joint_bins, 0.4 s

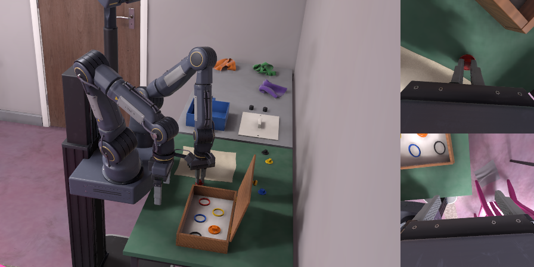R joints 24 -9 -4 114 -20 66 -22, 278 -403 1056, 0 0 -100, 0 -100 0, 110. L joints -28 53 -8 122 -43 18 6, 338 60 800, 0 0 -100, -86 -51 0, 12. Torso joints 534. Base. Camera 558 -1640 1968, -12 87 -48, 98 17 7

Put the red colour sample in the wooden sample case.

128 128 128 128 128 128 128 255 127 104 155 117 150 171 120 0 128 128 128 128
